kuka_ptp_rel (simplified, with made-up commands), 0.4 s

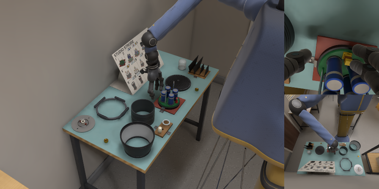R joints 85 41 -124 99 -58 -3 -130, 650 -298 850, -13 0 -99, 11 -99 -1, 70, tips 0 -47 177, 15 45 178, -15 45 178. Torso joints 916. Base. Camera -35 996 2070, 39 -65 -65, -85 -52 0

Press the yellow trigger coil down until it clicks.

PTP_REL {A1 -2.00, A2 2.17, A3 1.72, A4 4.44, A5 2.32, A6 -9.33, A7 7.40}
GRIP(69.8)
